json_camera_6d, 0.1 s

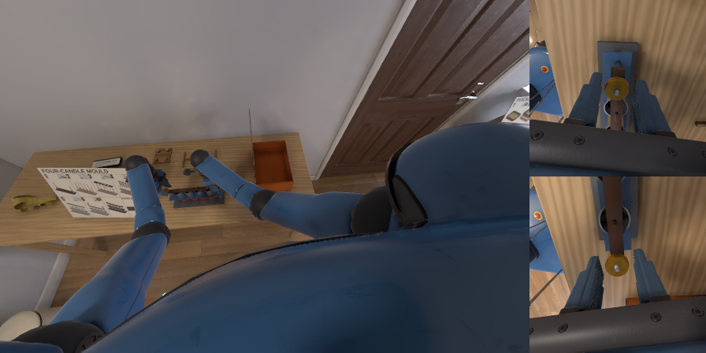R -248 44 875, 0 50 87, -22 -85 48, 38. L -485 66 866, 1 49 87, 5 -87 49, 38. Base. Camera 1739, 0 -49 -87
{"right": {"position": [-0.248, 0.044, 0.875], "rotation": [-0.976, 0.190, -0.106, -0.218, -0.847, 0.484], "gripper": 0.038}, "left": {"position": [-0.485, 0.066, 0.866], "rotation": [-0.999, -0.040, 0.033, 0.051, -0.868, 0.494], "gripper": 0.038}, "base": [0.000, 0.000, 0.000]}

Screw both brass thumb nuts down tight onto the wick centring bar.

{"right": {"position": [-0.248, 0.043, 0.873], "rotation": [-0.976, 0.190, -0.106, -0.218, -0.847, 0.485], "gripper": 0.038}, "left": {"position": [-0.485, 0.065, 0.864], "rotation": [-0.999, -0.040, 0.033, 0.051, -0.868, 0.494], "gripper": 0.038}, "base": [0.000, 0.000, 0.000]}
